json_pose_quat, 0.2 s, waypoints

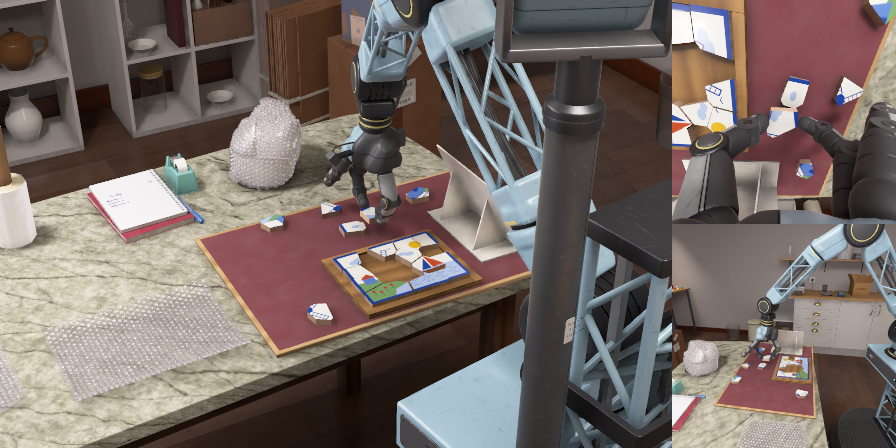R 710 -127 825, 6 0 -100, 99 -10 6, 39, tips 0 -33 176, 30 115 165, 0 30 178, -30 110 168. Base. Camera -690 913 1878, 70 -48 -53, -57 -82 -2
{"arm": {"position": [0.710, -0.127, 0.825], "rotation": [0.020, 0.740, 0.672, 0.021], "gripper": 0.039, "thumb": [0.000, -0.033, 0.176], "index": [0.030, 0.115, 0.165], "middle": [0.000, 0.030, 0.178], "ring": [-0.030, 0.110, 0.168]}, "base": [0.000, 0.000, 0.000]}

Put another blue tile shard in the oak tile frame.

{"arm": {"position": [0.665, -0.091, 0.825], "rotation": [0.020, 0.781, 0.624, 0.022], "gripper": 0.024, "thumb": [0.000, -0.029, 0.175], "index": [0.030, 0.116, 0.164], "middle": [0.000, 0.025, 0.177], "ring": [-0.030, 0.109, 0.168]}}
